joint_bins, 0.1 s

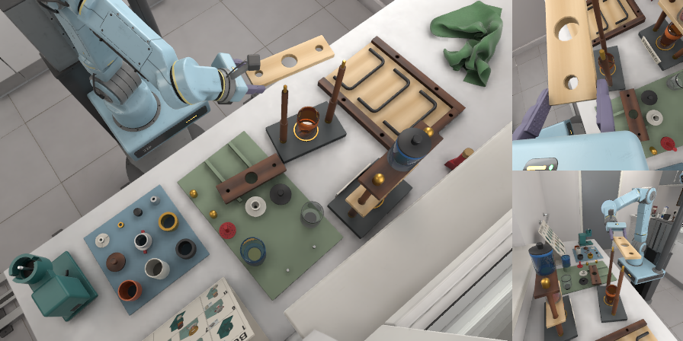R joints -20 3 -6 108 40 67 69, 460 238 337, 17 77 -61, 98 -22 0, 61. Torso joints 459. Base. Camera 853 -21 1055, -31 18 -93, 61 79 -5

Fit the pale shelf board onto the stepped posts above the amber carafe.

128 129 128 127 128 127 130 183 128 128 128 128
